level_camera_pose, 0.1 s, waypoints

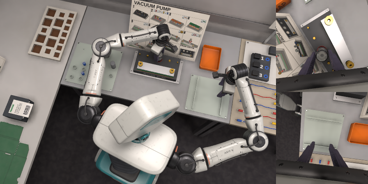R 430 1285 409, 0 100 0, 24 0 97, 56. L 114 1332 630, 0 100 0, -56 0 -83, 49. Base. Camera 2267, 0 96 29, 100 1 0
R608821352500600500524500597056 L528833408500600500444500417049 B500500500

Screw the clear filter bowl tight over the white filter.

R607821352500600500523500597056 L528833408500600500443500418031
